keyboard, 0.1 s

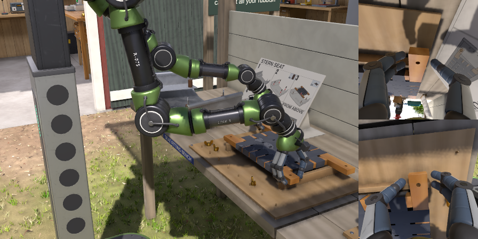R 337 584 1017, 7 98 -16, -91 -1 -43, 52, tips 0 -35 145, 12 34 146, -12 34 146. L 357 582 1443, 14 94 -31, 90 1 43, 51, tips 0 35 145, 12 -33 146, -12 -34 146. Base. Camera 1401, -1 36 93, 100 2 0

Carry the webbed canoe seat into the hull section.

R> x5 thumb 0 4 0 index 0 -4 -1 middle 0 -4 0 L> x5 thumb 0 -4 0 index 0 4 0 middle 0 4 0
